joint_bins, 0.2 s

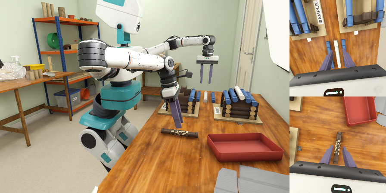R joints 126 64 -125 128 -92 72 -117, 418 -271 60, 26 0 -97, -3 -100 -1, 40. L joints 113 39 -106 80 108 -92 -53, 530 244 134, -1 -1 -100, -100 3 1, 40. Torso joints 215. Base. Camera 489 -1011 404, -28 92 -29, 96 28 -2

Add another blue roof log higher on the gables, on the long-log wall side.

128 128 128 128 128 128 128 80 120 123 122 93 126 131 98 79 128 128 128 128
